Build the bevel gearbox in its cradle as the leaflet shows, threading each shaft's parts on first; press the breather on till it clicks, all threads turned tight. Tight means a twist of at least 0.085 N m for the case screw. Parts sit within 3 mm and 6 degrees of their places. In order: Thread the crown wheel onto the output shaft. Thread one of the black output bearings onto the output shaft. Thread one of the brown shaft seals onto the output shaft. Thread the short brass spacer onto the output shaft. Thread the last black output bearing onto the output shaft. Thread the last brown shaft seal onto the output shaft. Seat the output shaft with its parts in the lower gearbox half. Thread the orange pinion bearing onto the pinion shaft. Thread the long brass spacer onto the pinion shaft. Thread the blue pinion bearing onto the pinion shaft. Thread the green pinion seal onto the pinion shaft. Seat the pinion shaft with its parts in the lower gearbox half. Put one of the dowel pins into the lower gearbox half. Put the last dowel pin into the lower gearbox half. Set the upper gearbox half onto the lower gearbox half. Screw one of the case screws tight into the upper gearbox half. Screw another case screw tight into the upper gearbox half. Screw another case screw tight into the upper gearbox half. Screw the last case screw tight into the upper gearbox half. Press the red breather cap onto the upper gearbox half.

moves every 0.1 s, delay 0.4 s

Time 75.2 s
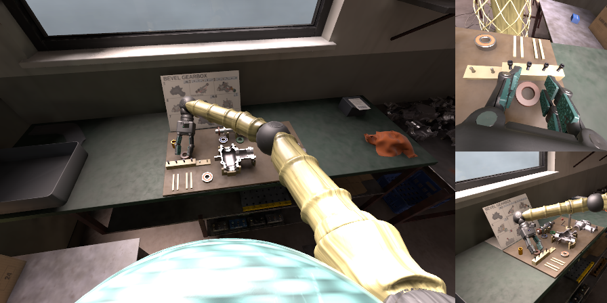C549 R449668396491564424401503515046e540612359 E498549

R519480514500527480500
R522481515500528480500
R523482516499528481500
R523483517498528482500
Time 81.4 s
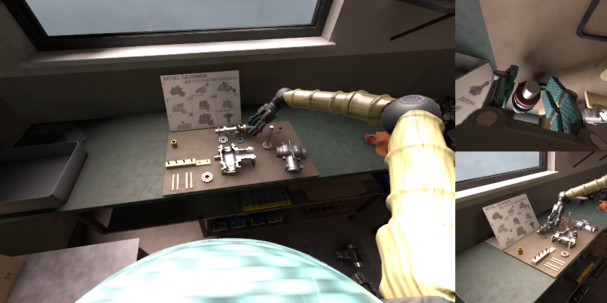C549 R535669439438578490515500401057e623579346 E498549

hold
R503493500
R505486501501499500500
R505480501502496499500
R502478500504490497505
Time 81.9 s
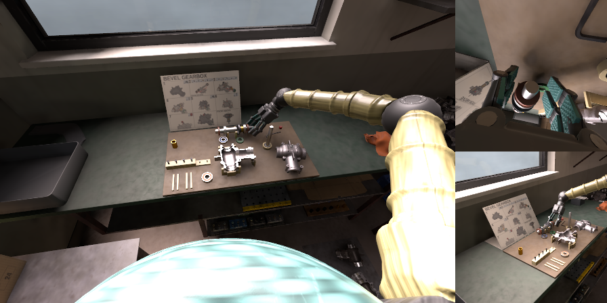C549 R535669439438578490515500401057e623579346 E498549

R493480500507482494500
R484485499510475492508
R479488498511472492500
R479490497511471491508
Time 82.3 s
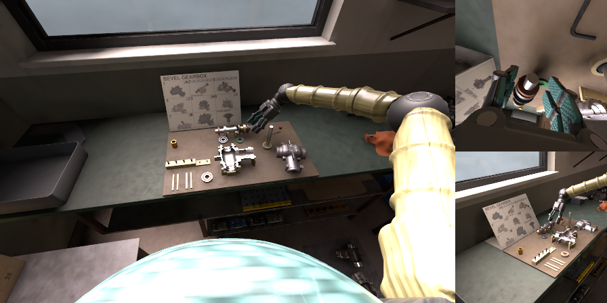C549 R537663439439579490519502402058e624577345 E498549

R479491497512471491500
R478492497512472491508
R477496496511472491500
R476497497511471491507
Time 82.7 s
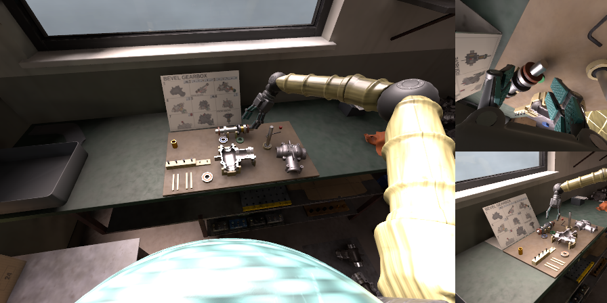C549 R531657438454587482555512417072e617570350 E498549

R477499496511471491500
R478499496512472492500
R478499496512472492500
R479499496511473492500
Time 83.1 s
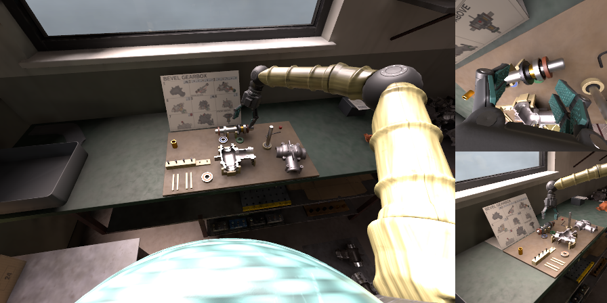C549 R520654437477596483589513457090e602562356 E498549

R482499497509478493500
R488500497506485495500
R494500498503492498500
hold
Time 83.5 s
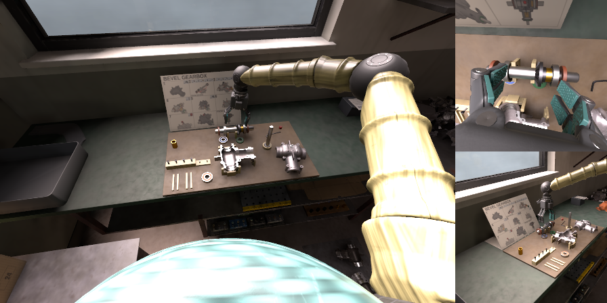C549 R511654436493599493600507495091e595558358 E498549

hold
R499505500500501500500
R499510500
R500515500500501500500
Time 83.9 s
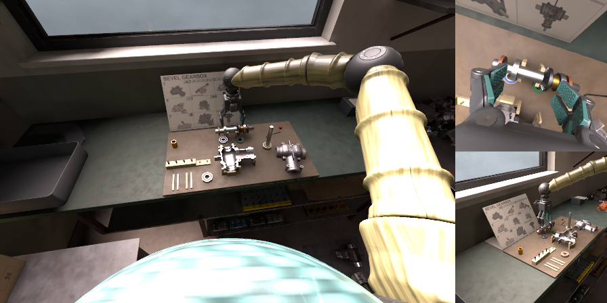C549 R507654435500600500599500515091e590555359 E498549

R500516500
R500513500500501500500
R500507500
hold
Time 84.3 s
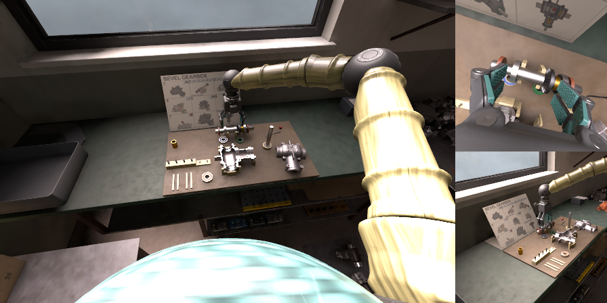C549 R507657435500600500599500514091e589556359 E498549

R500500499
hold
hold
R499500500501500500482
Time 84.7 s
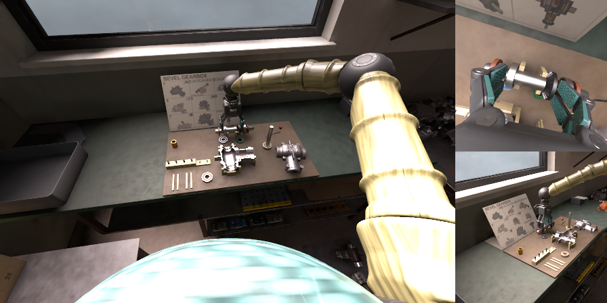C549 R507662435500600499599500513091e588559360 E498549

hold
hold
hold
hold
hold
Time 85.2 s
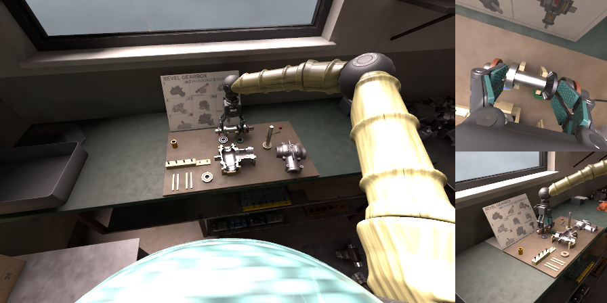C549 R507662435500600500599500513090e588559360 E498549

hold
hold
hold
hold
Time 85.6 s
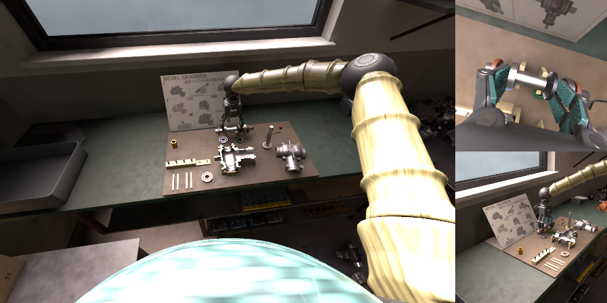C549 R507662435499600500599501513083e589559359 E498549

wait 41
R500500500
hold
hold
R500499500
hold
R500497500
R500495500
R500493500
R499487498500499499500
R499480496500497499500
R498475492501492499500
R498475486501488499500
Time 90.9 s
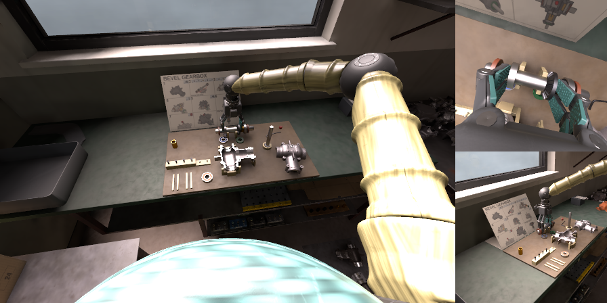C549 R507662435499600500599501513083e589558359 E498549

R498476481500484499500e511488495
R497477478500480499500
R496480474500477499500
R497482471500476499500
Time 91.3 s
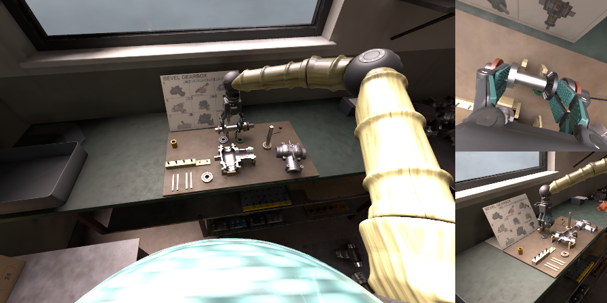C549 R507656433499600500598501519083e591555358 E498549

R498483471501476499500
R498484471501476499500
R498488470500476499500
R498491470500476499500
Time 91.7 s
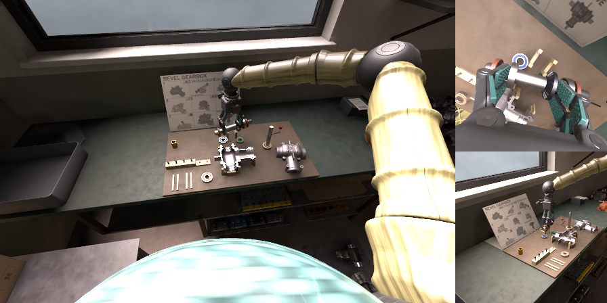C549 R505649423500600500588500548083e596551355 E498549

R498494470501476500500
R498496469501476500500
R499499469500476499500
R499500471500477499500
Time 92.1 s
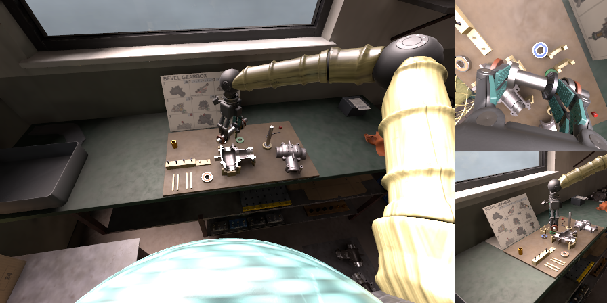C549 R505645411500600501564499577083e602547353 E498549

R499501473501477500500
R499502474501478500500
R500501477501481499500
R499500482501485499500e506502498
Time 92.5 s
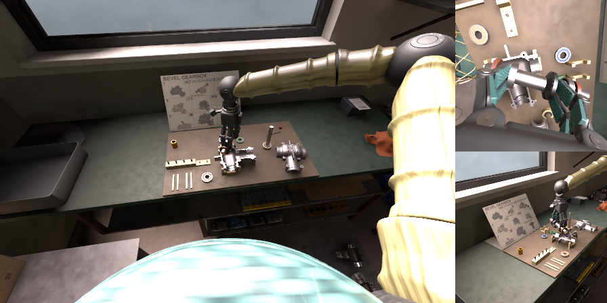C549 R504645398500600502530499595083e607546351 E498549

R499499488500490500500e506502498
R500498493500494500500
R500496497
hold
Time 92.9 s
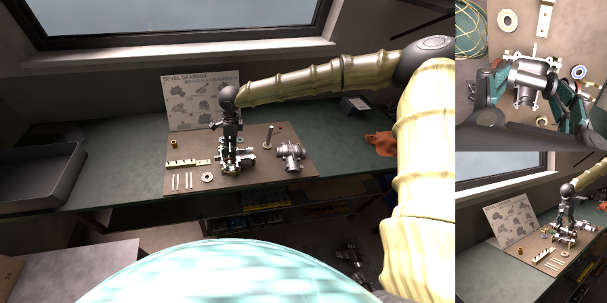C549 R504648387500600502496498600083e610546349 E498549

hold
hold
hold
hold
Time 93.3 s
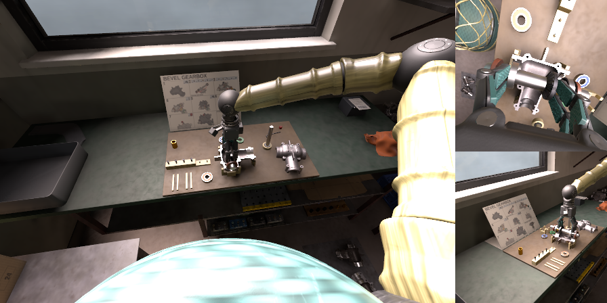C549 R504649383500600501486499599083e610548349 E498549

hold
hold
hold
hold
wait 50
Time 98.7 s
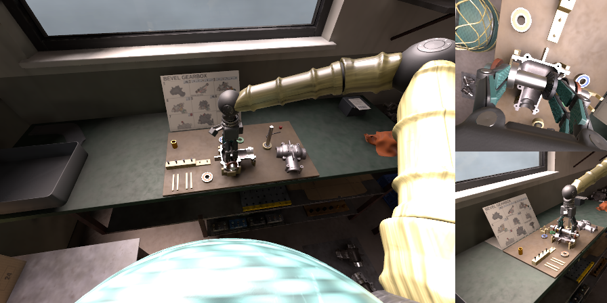C549 R504649383500600501486499599083e610548349 E498549

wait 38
R499498499500500500500
R499502498499500500500
R500505498498499500500
R500505498498499500500
R500503499498500499500
R499502500498500499500
R499499502499500500500
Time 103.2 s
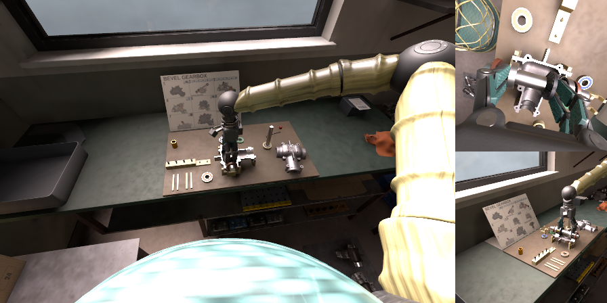C549 R504651383500600499486501599083e610549350 E498549

R499497503500500500500
R499498504
R498498505
R498499503499500500500
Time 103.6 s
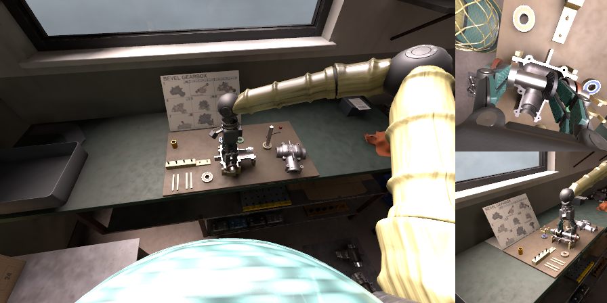C549 R504654383501600495485505599083e609552351 E498549

R498498501
R499497500
R500497500501500500500
R500498500500500500500
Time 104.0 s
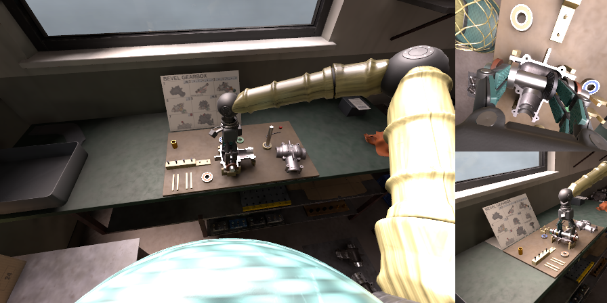C549 R503655384502600492485508599083e607553352 E498549

R500498499
hold
R500497499
R500497499501500500500
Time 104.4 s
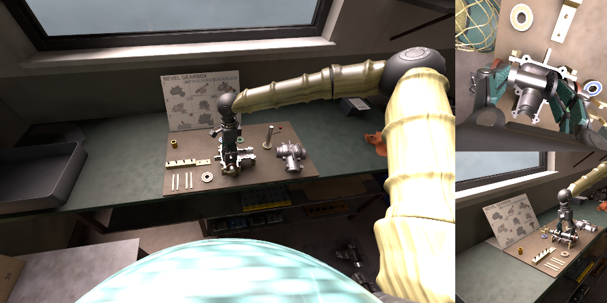C549 R503656385502600491485509599083e607553352 E498549

hold
hold
R499497499501500500500
hold
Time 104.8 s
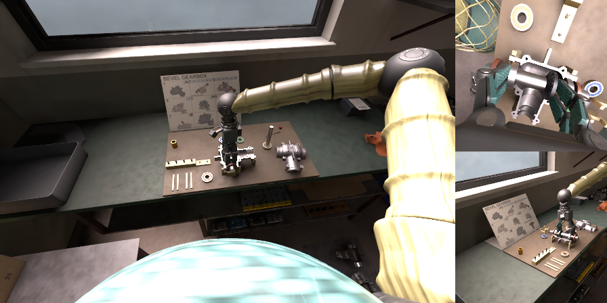C549 R503656385502600491485509598083e607553352 E498549

hold
hold
R500497499
hold
hold
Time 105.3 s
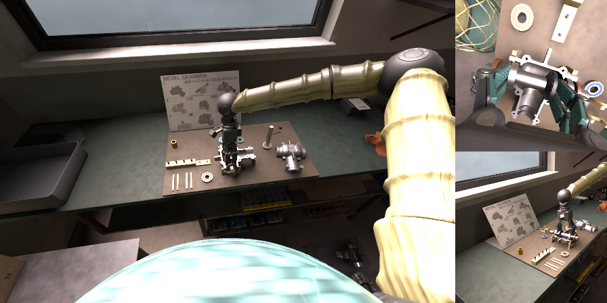C549 R503656385502600490485510598083e607553352 E498549

hold
hold
hold
hold
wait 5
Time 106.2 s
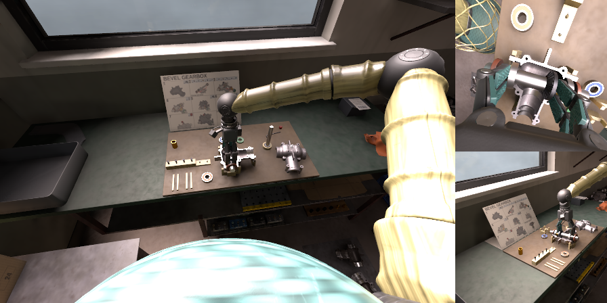C549 R503656385502600490485510598083e607554352 E498549

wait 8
R499497499501500500510
R499497499501500500508
hold
hold
hold
hold
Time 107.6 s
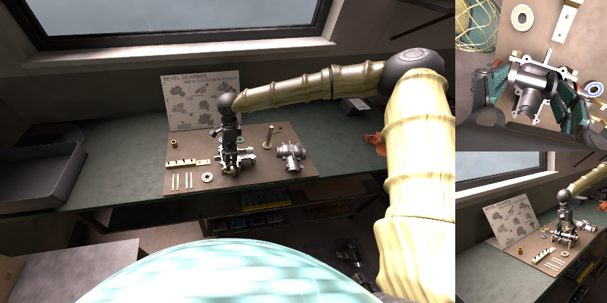C549 R503655385502600490485510598091e607554352 E498549

hold
R500494499500501500500
R500488499500504500497
R500483497501513499500
R501482493501522498484
